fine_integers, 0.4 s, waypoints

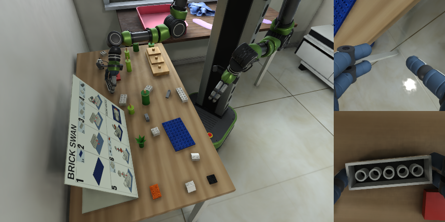R 557 -381 772, 30 -18 -94, -51 -86 0, 90, tips 0 -54 146, 12 53 147, -12 53 147. L 346 135 834, 53 -18 -83, -85 -18 -50, 41, tips 0 29 145, 12 -29 147, -12 -29 147. Base. Camera 995 325 1464, -53 -38 -76, -61 80 2
55735,-38095,77222,28975,-7849,5176,9039,0,-5443,14552,1151,5303,14672,-1152,5309,14660,34559,13520,83352,-21200,18494,-7897,4149,0,2918,14517,1151,-2941,14655,-1152,-2941,14655,0,0,0

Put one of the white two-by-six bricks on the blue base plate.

55760,-37425,81280,29421,-7919,4806,7539,0,-4051,14663,1151,4176,14688,-1152,4128,14674,38912,8964,88209,-16606,21437,-10687,4383,0,3089,14547,1151,-3029,14695,-1152,-3029,14695,3,18,0
